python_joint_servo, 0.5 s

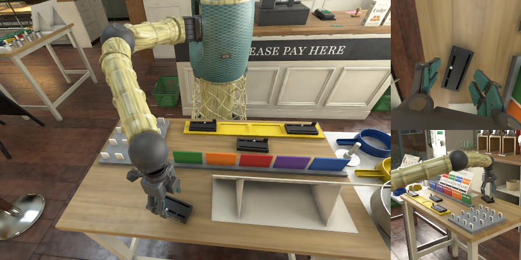R joints 104 29 59 59 -66 -77 -41, 974 -284 867, 0 0 -100, -91 42 0, 74. Torso joints 545. Base. Camera 1239 -171 1408, -72 -2 -69, 2 100 -6
arm.servo_j([1.824, 0.504, 1.032, 1.031, -1.158, -1.347, -0.719])
arm.gripper.move(0.074)
torso.move(0.545)
base.move(0.000, 0.000, 0.000)

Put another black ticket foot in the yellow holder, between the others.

arm.servo_j([1.822, 0.504, 1.029, 1.037, -1.159, -1.339, -0.715])
